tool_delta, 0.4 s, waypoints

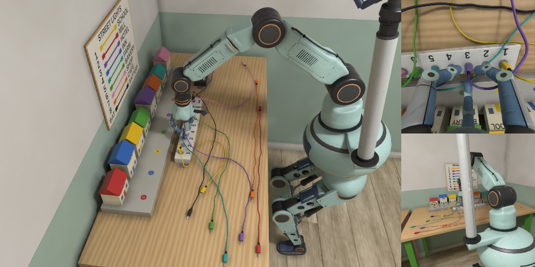R -87 957 1018, -1 100 0, -68 -1 -73, 29, tips 0 -23 147, 19 11 146, -19 11 146. Base. Camera 1790, -1 69 72, 100 2 0

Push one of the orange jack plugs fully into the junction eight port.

R501476446503499498500t500500500i500500500m499500500 B500500500
